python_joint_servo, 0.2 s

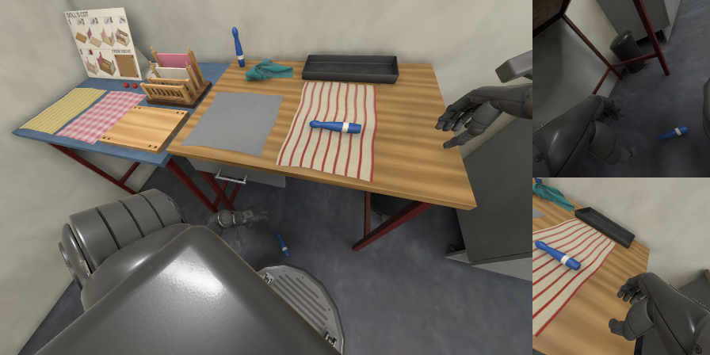R joints 93 29 -68 90 -111 73 -142, 599 -44 914, -7 15 -99, 92 40 -1, 42, tips 15 18 124, 21 75 126, 4 75 126, -12 76 122, -27 78 109. L joints -22 8 19 94 62 -40 -68, 261 321 432, 8 -3 -100, -93 35 -9, 60, tips 15 -9 124, 21 -84 125, 4 -84 125, -13 -85 122, -28 -86 109. Torso joints 172. Base. Head 40 49. Camera 138 50 1238, 35 42 -84, 63 -76 -12
right.servo_j([1.629, 0.505, -1.194, 1.566, -1.932, 1.273, -2.470])
right.gripper.move(0.042)
right.move_thumb(0.015, 0.018, 0.124)
right.move_index(0.021, 0.075, 0.126)
right.move_middle(0.004, 0.075, 0.126)
right.move_ring(-0.012, 0.076, 0.122)
right.move_little(-0.027, 0.078, 0.109)
left.servo_j([-0.386, 0.147, 0.340, 1.635, 1.082, -0.699, -1.193])
left.gripper.move(0.060)
left.move_thumb(0.015, -0.009, 0.124)
left.move_index(0.021, -0.084, 0.125)
left.move_middle(0.004, -0.084, 0.125)
left.move_ring(-0.013, -0.085, 0.122)
left.move_little(-0.028, -0.086, 0.109)
torso.move(0.172)
base.move(0.000, 0.000, 0.000)
head.move(0.701, 0.863)

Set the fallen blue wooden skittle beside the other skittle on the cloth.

right.servo_j([1.638, 0.436, -1.204, 1.515, -1.927, 1.263, -2.495])
right.move_middle(0.004, 0.076, 0.126)
left.servo_j([-0.386, 0.147, 0.340, 1.635, 1.083, -0.699, -1.193])
left.move_middle(0.004, -0.085, 0.125)
left.move_ring(-0.013, -0.085, 0.121)
base.move(0.000, 0.000, -0.035)
